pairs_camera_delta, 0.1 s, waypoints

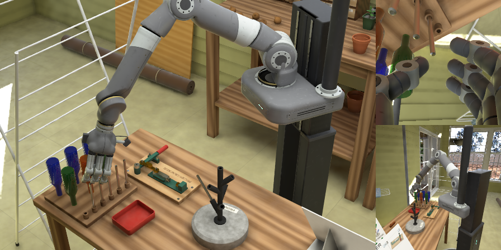R -330 172 1846, -28 89 37, 29 44 -85, 24, tips 0 -25 176, 30 23 178, 0 22 178, -30 23 178. Base. Camera 1388, -3 -82 -58

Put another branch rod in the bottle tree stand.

position x=-9 y=+1 z=+1 rotation rx=+0.1 ry=-2.7 rz=+1.3 thumb thumb_x=+0 thumb_y=+0 thumb_z=+0 index index_x=+0 index_y=+0 index_z=+0 middle middle_x=+0 middle_y=+1 middle_z=+1 ring ring_x=+0 ring_y=+0 ring_z=+1 | base forward=+0 left=+0 turn_left=+0.0
